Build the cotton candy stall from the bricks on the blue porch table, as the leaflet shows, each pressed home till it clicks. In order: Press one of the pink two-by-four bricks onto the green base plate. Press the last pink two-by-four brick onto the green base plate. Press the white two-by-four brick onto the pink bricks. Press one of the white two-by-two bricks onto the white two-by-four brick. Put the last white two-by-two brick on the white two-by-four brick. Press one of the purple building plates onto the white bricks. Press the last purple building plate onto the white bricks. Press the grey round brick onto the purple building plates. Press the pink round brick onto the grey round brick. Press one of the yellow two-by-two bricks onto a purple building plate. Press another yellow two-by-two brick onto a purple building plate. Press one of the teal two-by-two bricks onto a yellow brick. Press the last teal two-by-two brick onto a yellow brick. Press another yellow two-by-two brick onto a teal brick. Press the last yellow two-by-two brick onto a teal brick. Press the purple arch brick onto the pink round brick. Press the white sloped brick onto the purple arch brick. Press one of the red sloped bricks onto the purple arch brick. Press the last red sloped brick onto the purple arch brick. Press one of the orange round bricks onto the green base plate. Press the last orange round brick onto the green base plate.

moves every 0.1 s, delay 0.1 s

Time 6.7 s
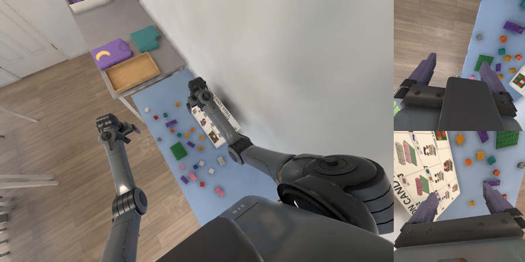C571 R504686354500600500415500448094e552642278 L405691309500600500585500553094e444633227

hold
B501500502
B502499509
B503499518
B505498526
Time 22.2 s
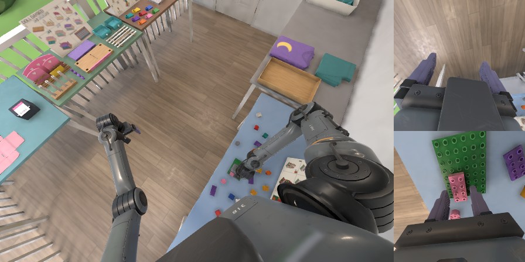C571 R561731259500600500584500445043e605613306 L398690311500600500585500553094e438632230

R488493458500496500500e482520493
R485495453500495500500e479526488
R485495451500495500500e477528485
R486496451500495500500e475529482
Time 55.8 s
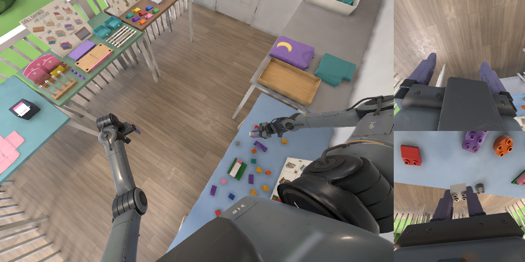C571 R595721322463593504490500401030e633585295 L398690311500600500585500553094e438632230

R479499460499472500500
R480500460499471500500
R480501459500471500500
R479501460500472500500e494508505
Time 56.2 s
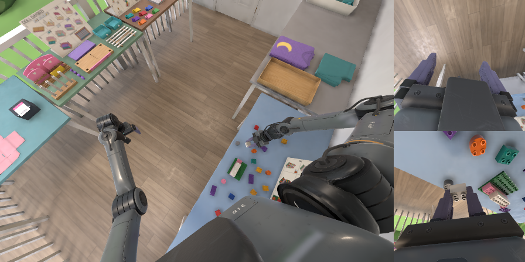C571 R585721303465593488533500406030e633585296 L398690311500600500585500553094e438632230

R480502460499472500500
R481502463500473500500
R483504465500475500500
R487508474500481500500
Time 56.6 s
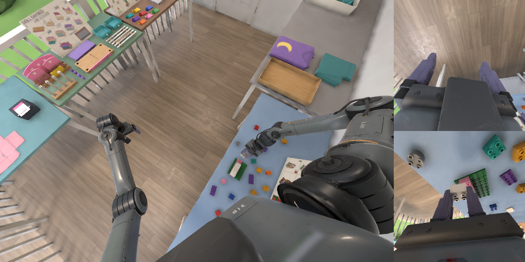C571 R576721286473593474570500429030e630590297 L398690311500600500585500553094e438632230

R492510484500488500500
R497506492
R500502498499499500500
hold
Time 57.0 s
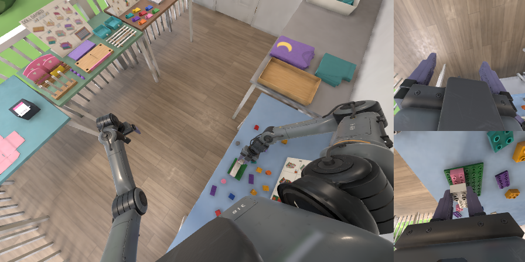C571 R572724277479593470583501444030e627596298 L398690311500600500585500553094e438632230

R499500501500500500500
hold
R500501500
R500504501
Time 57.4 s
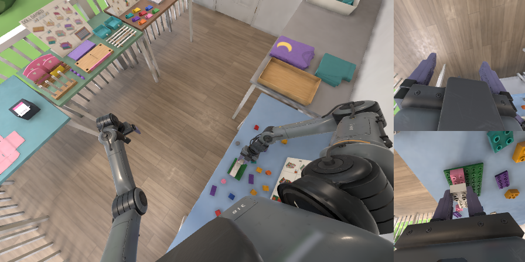C571 R572725278479593469583500445030e627596298 L398690311500600500585500553094e438632230

R500508501
R500510500
R500510500
R500509500
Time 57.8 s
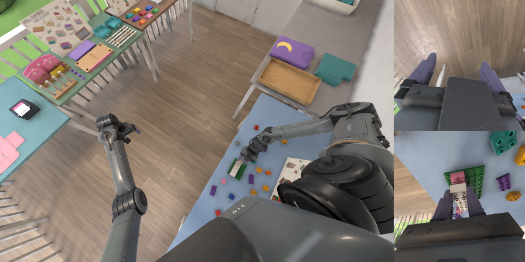C571 R572728278479593469583500445030e626598298 L398690311500600500585500553094e438632230

R499508499
R499507499
R500506500
R500509500
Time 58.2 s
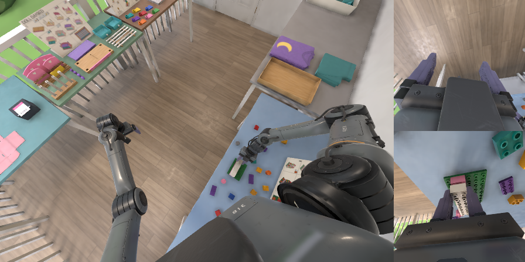C571 R572731278479593469583500444030e624601297 L398690311500600500585500553094e438632230

R500512499
hold
hold
hold
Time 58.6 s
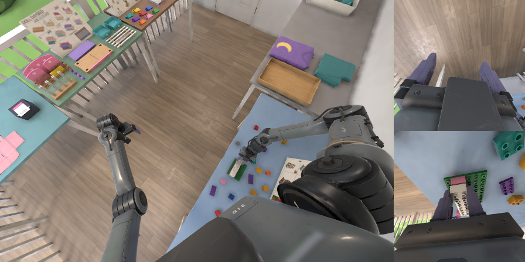C571 R572732278479592468583500445031e624602297 L398690311500600500585500553094e438632230

R500502499
R500496500
R500494500
hold
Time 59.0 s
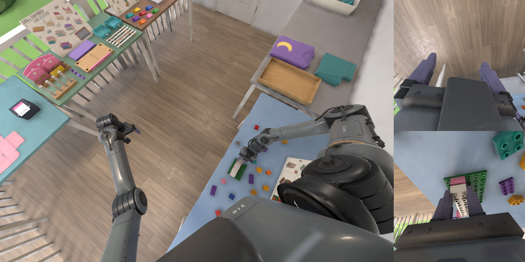C571 R572731278479593469583500444030e625601297 L398690311500600500585500553094e438632230

hold
hold
R500494500
R500490500
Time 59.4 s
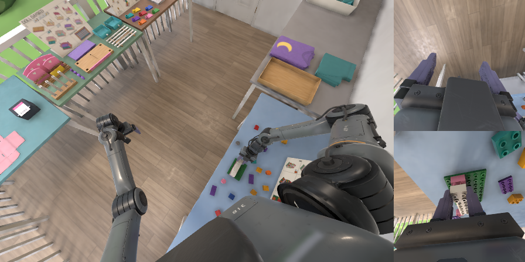C571 R572730278479593469583500444030e625600297 L398690311500600500585500553094e438632230

R500493499
hold
R500504498
R500508499
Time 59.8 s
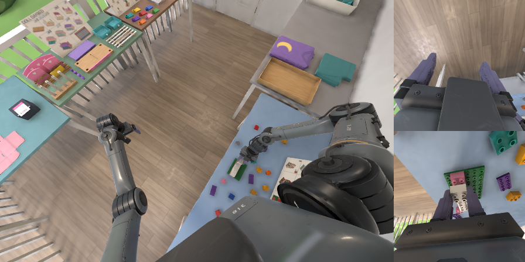C571 R572727277479593469583500444030e626598298 L398690311500600500585500553094e438632230

R499509499
R499508499
R500507499
R501507499
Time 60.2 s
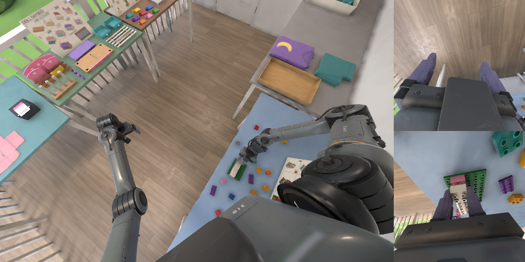C571 R572731277479593469583500444030e625601297 L398690311500600500585500553094e438632230

R500507499
R500508499
R500508499
hold
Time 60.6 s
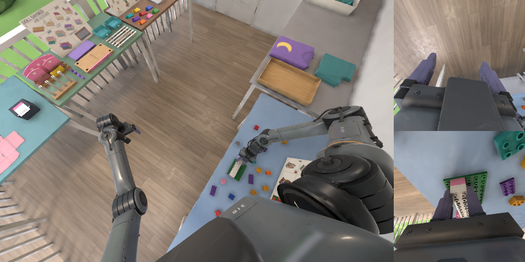C571 R572733277479593469583500444030e624603297 L398690311500600500585500553094e438632230

hold
R500504499
R500501499501500499513
hold
hold
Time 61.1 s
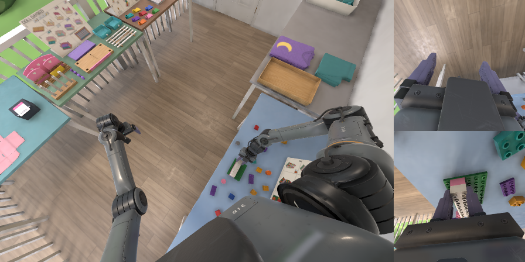C571 R572732277479593469583501444030e624602297 L398690311500600500585500553094e438632230

hold
hold
R500499500
R500497500
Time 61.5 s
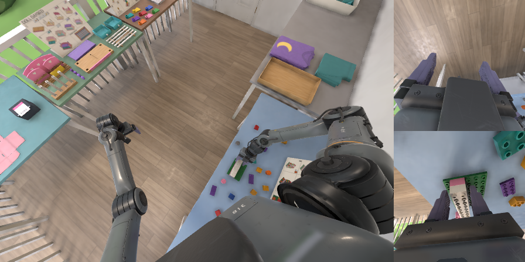C571 R572733277479593470583500445043e624603297 L398690311500600500585500553094e438632230

R500487500
R501477498500499500500
R506478493502497498500
R510485486504494497500
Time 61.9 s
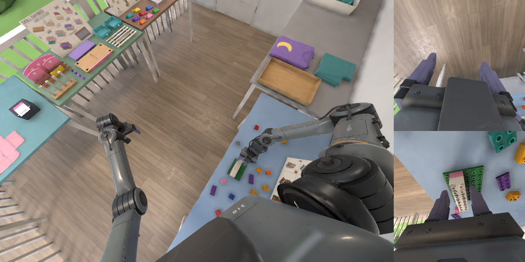C571 R572726276480593470584500446043e626598297 L398690311500600500585500553094e438632230

R515492477507490496500
R519497471510487495500
R521501468511487496500
R522505468511487496500
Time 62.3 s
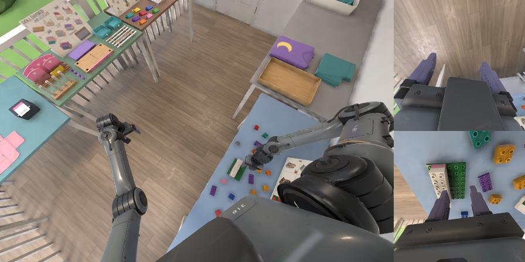C571 R579723265491597479592500460043e630594295 L398690311500600500585500553094e438632230

R522510469512486496500
R519514470512486497500e499519488
R516513475509489498500
R511510484507493498500
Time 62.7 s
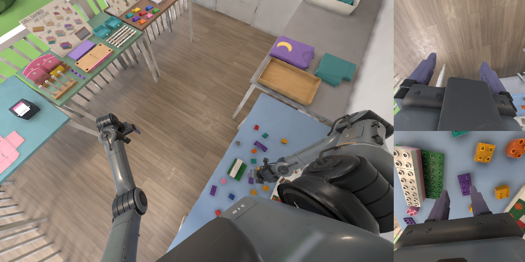C571 R588727251499600495598500480043e631599290 L398690311500600500585500553094e438632230

R506505492504496499500
R501502497
hold
hold
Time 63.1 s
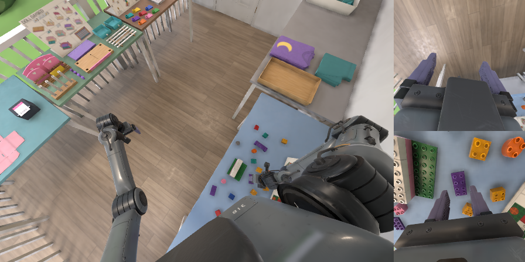C571 R591729249500600500599500485043e631603287 L398690311500600500585500553094e438632230

R500508500500501500500
R501516500500502500500
R500518500
R500518500
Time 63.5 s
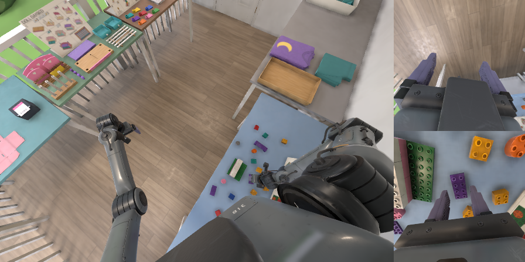C571 R591734248500600500599500483043e629606286 L398690311500600500585500553094e438632230

R500516500
R499513500
R500508501
R500504500
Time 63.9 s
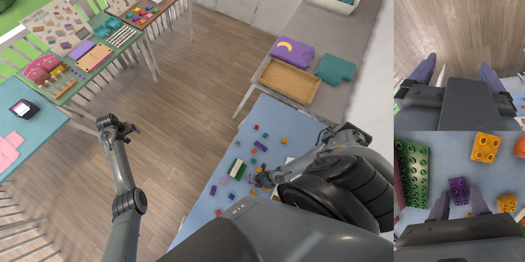C571 R591740248500600500599500483043e627611285 L398690311500600500585500553094e438632230

R500502500
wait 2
R500500500500500500460
R501500500500500500460
R501500500500500500460
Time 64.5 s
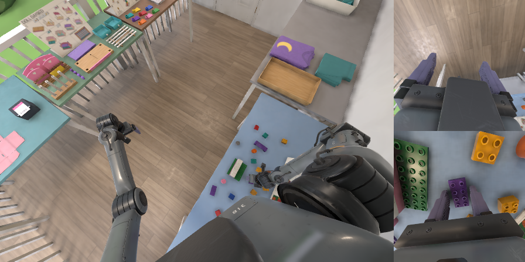C571 R591741248500600500599500483043e627611284 L398690311500600500585500553094e438632230

R500500500500500500460
hold
hold
R500498500
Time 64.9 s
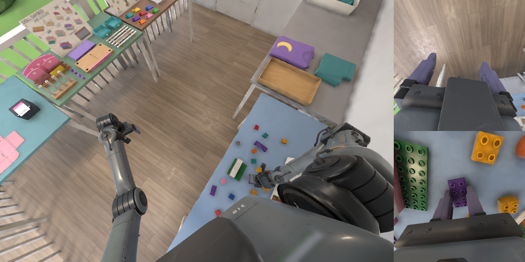C571 R591741248500600500599500483031e627611284 L398690311500600500585500553094e438632230

R500489500
R500480501
R497476502500502500500
R491475503500504500500
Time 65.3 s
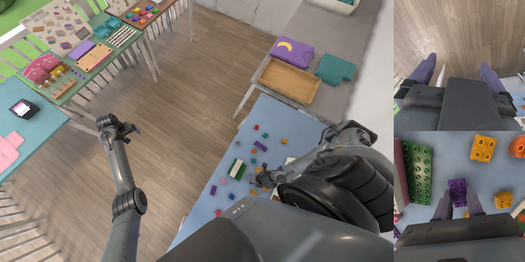C571 R591735249500600500598500483031e628608286 L398690311500600500585500553094e438632230

R480477507500507500500
R469480511500512500500
R462484514500515500500
R459489515500515500500
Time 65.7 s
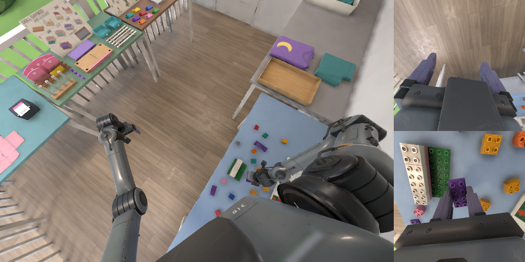C571 R580725252500600500595500468031e630603288 L398690311500600500585500553094e438632230

R460496515500515500500
R463502514500514500500
R473508510500511500500
R483511506499507500500
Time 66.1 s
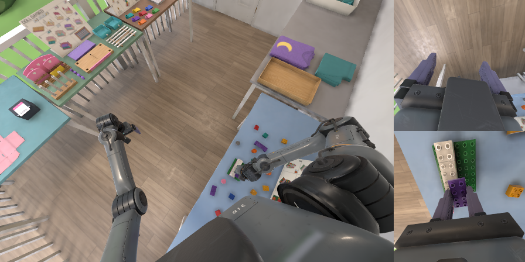C571 R563724259500600500586501449031e625609290 L398690311500600500585500553094e438632230

R493507503
R498502501500501500500
hold
hold
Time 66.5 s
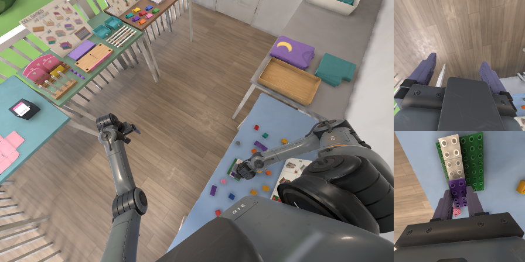C571 R560727260500600500583500445031e622613289 L398690311500600500585500553094e438632230

R500503500
R500505500
R500506499
R500505499
